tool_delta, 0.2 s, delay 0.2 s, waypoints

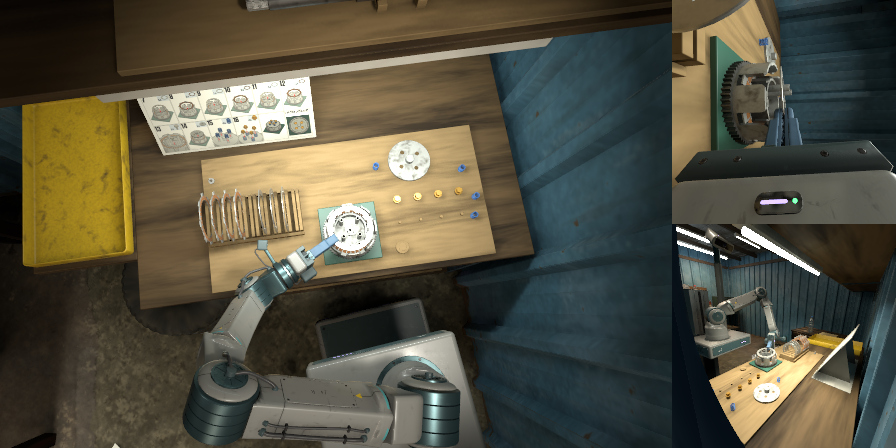R -7 1032 158, 80 13 59, 11 -99 7, 2. Base. Camera 1128, 0 98 19, 100 0 0

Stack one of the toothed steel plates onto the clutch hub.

R500497501500500500499 B500500500
